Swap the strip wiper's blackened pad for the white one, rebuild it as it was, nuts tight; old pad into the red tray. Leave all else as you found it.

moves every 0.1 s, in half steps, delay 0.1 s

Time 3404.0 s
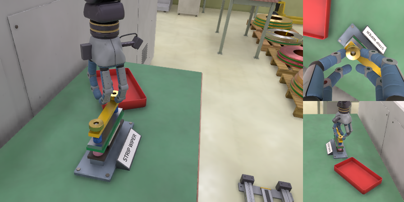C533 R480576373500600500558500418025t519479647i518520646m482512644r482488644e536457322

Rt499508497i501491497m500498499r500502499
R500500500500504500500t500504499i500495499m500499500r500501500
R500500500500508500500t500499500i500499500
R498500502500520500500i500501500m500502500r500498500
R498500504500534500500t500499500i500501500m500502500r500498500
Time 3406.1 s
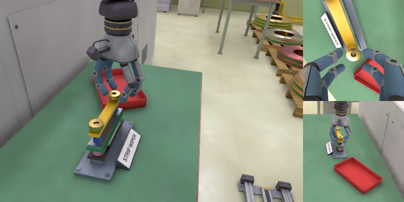C533 R486576379500600500425500567040t519472646i518528647m482528647r482472646e539456324

R507500489500590498500
R503500494498548498500
hold
hold
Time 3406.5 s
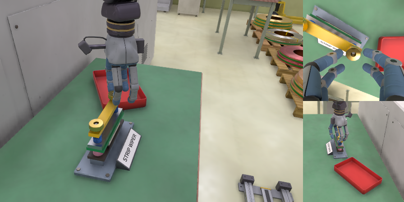C533 R487576377500600500468500595040t519472646i518528647m482528647r482472646e540456324

Rt500501500i500498500m500498500r500501500
Rt500504500i500494500m500495500r500505500
Rt500508500
Rt500509500i500494500m500495500
Rt500504500i500494500m500495500r500505500
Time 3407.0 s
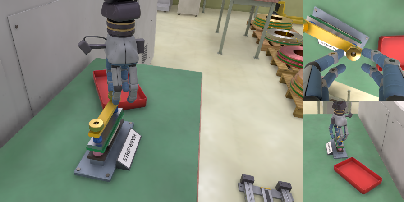C533 R487576377500600500467500595033t519475646i518524647m482524647r482476646e540456324

Ri500499500m500495500
Rt500499500r500504500
Rt500505498i500492497m500495498r500504498
Rt500510497i500486495m500490496r500510496
